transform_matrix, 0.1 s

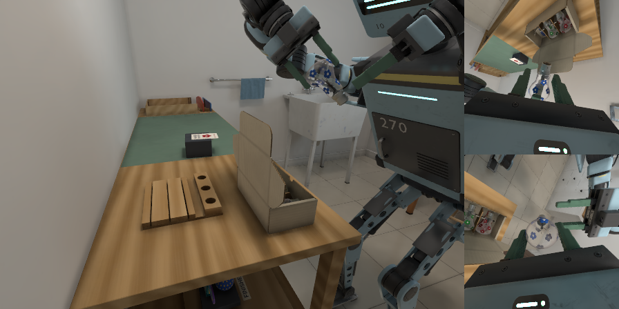R 506 52 355, -45 54 -71, -58 42 69, 59. L 447 109 340, 46 -54 -70, 77 64 1, 44. Base. Camera 836 484 375, -28 -88 -38, -95 30 0
right matrix: -0.672 -0.585 -0.454 0.506 -0.730 0.420 0.540 0.052 -0.125 0.694 -0.709 0.355; gripper: 0.059
left matrix: -0.448 0.767 0.460 0.447 0.542 0.642 -0.542 0.109 -0.711 0.007 -0.703 0.340; gripper: 0.044
base: 0.000 0.000 0.000

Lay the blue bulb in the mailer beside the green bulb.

right matrix: -0.672 -0.583 -0.456 0.509 -0.730 0.418 0.541 0.050 -0.124 0.697 -0.707 0.354; gripper: 0.056
left matrix: -0.449 0.767 0.458 0.450 0.543 0.642 -0.542 0.108 -0.709 0.006 -0.705 0.339
base: -0.002 0.003 -0.007
